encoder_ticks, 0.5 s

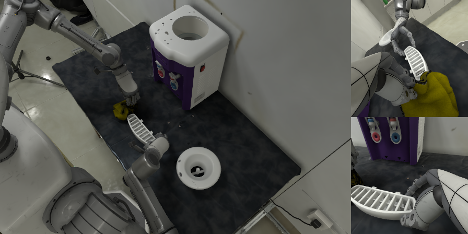R joints 8 33 -64 122 -17 -61 103, 442 -24 31, 11 56 -82, 98 -19 0, 39, tips 14 23 134, 24 77 136, 7 78 136, -12 71 131. L joints 77 60 -102 111 119 -31 -61, 511 173 78, -3 -1 -100, 18 98 -1, 1, tips 16 -37 135, 26 -54 136, 9 -55 137, -11 -51 131. Torso joints 758. Base. Camera 100 -424 1088, 41 32 -85, 64 -77 1
2141,2422,1319,3431,1857,1358,3219,39,14,23,134,24,77,136,7,78,136,-12,71,131,2920,2731,883,3309,3407,1691,1351,1,16,-37,135,26,-54,136,9,-55,137,-11,-51,131,758,0,0,2048

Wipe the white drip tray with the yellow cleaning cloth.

2141,2422,1319,3430,1856,1359,3220,24,13,40,131,23,66,134,7,72,134,-12,71,131,2862,2754,960,3263,3472,1641,1244,0,20,-72,120,20,-35,127,5,-41,130,-11,-51,132,759,0,0,2048
